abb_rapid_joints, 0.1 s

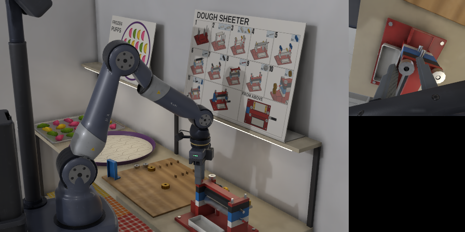R joints 4 29 95 0 55 -142, 475 -29 964, 1 0 -100, 68 73 1, 33. Torso joints 514. Base. Camera -227 -1352 1669, 40 87 -31, 91 -42 0
MoveAbsJ [4.2,29.4,94.8,0.4,55.3,-141.6], vmax, fine, tool0;
g_MoveTo 33.4;
Set_torso [514.4];
Set_base [0.0,0.0,0.0];

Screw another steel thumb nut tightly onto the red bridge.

MoveAbsJ [4.3,29.5,94.5,0.5,55.7,-165.0], vmax, fine, tool0;
g_MoveTo 16.5;
Set_base [0.0,0.1,0.0];
